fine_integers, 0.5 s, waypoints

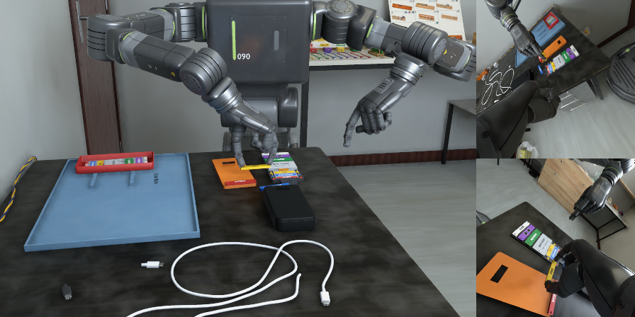R 521 4 793, 0 0 -100, -19 98 0, 29, tips 14 17 124, 16 77 125, 6 45 63, -10 42 56, -22 41 51. L 464 265 823, -3 11 -99, -29 95 11, 0, tips 33 -77 94, 28 -109 121, 6 -41 64, -10 -37 59, -22 -37 55. Base. Camera 1502 31 1161, -94 -6 -35, -6 100 -1
52138,419,79347,3060,-31243,-29,2903,1445,1705,12434,1554,7733,12503,647,4484,6267,-1015,4217,5612,-2183,4132,5118,46375,26479,82279,4659,-30927,-1792,0,3318,-7738,9447,2838,-10941,12135,563,-4053,6423,-976,-3716,5893,-2207,-3746,5465,0,0,0

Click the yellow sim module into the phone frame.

49459,6695,78079,2786,-31256,-10,1398,1608,3530,12109,1700,6036,12206,648,4486,6258,-1058,4181,5648,-2115,4050,5183,46401,26526,82177,4657,-30919,-1787,0,3327,-7762,9438,2832,-10946,12131,567,-4030,6471,-970,-3722,5947,-2164,-3750,5464,-2,0,-2
